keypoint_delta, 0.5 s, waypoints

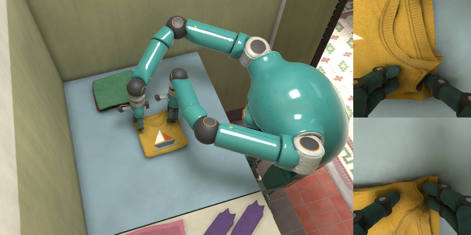R -182 1316 831, -4 100 -6, -25 5 97, 33, tips 0 -26 145, 12 23 147, -12 26 146. L -49 1317 872, -18 98 -13, -14 11 98, 33, tips 0 25 145, 12 -24 147, -12 -26 147. Base. Camera 1340, -1 84 55, 100 2 0

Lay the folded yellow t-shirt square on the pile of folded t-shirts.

R502502494495501516504500483t500509500i500489500m500493500 L501503494502498483497502516t500491500i500510500m500507500 B500500500
